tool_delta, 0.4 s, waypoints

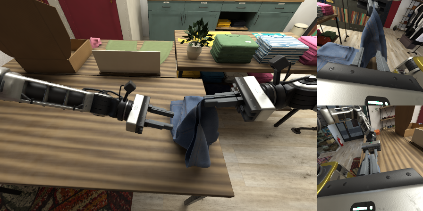R 130 246 232, -98 17 5, 4 -4 100, 4. L 33 332 231, 97 22 -12, -13 2 -99, 36. Base. Head 0 49. Camera 1343, 0 75 66, 100 0 0

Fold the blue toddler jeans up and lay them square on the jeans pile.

R500498500500500499501 L522505494489476505500 E501500
